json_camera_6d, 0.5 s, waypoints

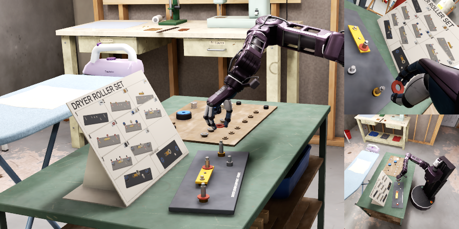R 142 30 1723, 5 96 27, -97 10 -21, 23, tips 13 21 104, 21 56 106, 5 56 105, -8 34 51, -17 33 47. Base. Camera 609, -5 -96 -27
{"arm": {"position": [0.142, 0.030, 1.723], "rotation": [0.227, 0.252, -0.941, -0.973, 0.105, -0.207], "gripper": 0.023, "thumb": [0.013, 0.021, 0.104], "index": [0.021, 0.056, 0.106], "middle": [0.005, 0.056, 0.105], "ring": [-0.008, 0.034, 0.051], "little": [-0.017, 0.033, 0.047]}, "base": [0.000, 0.000, 0.000]}

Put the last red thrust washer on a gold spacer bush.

{"arm": {"position": [0.144, 0.053, 1.711], "rotation": [0.227, 0.251, -0.941, -0.973, 0.103, -0.207], "gripper": 0.008, "thumb": [0.013, 0.026, 0.103], "index": [0.020, 0.052, 0.105], "middle": [0.005, 0.054, 0.104], "ring": [-0.008, 0.034, 0.051], "little": [-0.017, 0.033, 0.047]}, "base": [0.000, 0.000, 0.000]}
